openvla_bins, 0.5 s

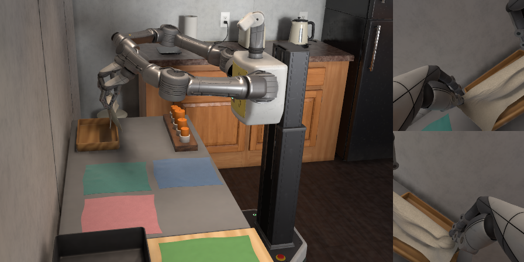R -424 -185 2148, -3 93 38, -98 5 -21, 0, tips 19 51 131, 27 55 136, 5 56 133, -11 51 132. L -366 -113 1974, -4 93 37, 98 -5 21, 0, tips 21 -61 131, 26 -74 136, 6 -68 132, -11 -69 131. Base. Camera 853, 3 -93 -38

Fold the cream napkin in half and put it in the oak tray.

129 128 127 128 128 128 0 128 128 128 128 128 128 128 128 128 128 128 128 129 128 126 128 128 128 0 128 128 128 128 128 128 128 128 128 128 128 128 140 101 128
